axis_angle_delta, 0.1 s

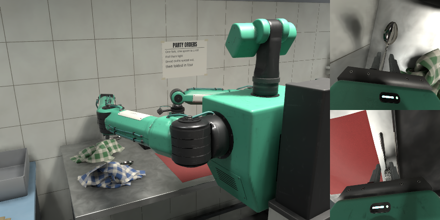R 625 -47 54, -1 0 -100, 100 -7 -1, 26. L 876 251 42, 27 1 -96, -96 -6 -27, 24. Base. Camera -508 642 567, 85 -46 -27, -48 -87 -3

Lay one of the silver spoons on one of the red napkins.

right position: 0.0 0.0 -1.2; rotation: 0.65 -0.76 -0.01 0.1
left position: 0.3 -0.2 -1.0; rotation: -0.11 0.99 -0.01 0.1
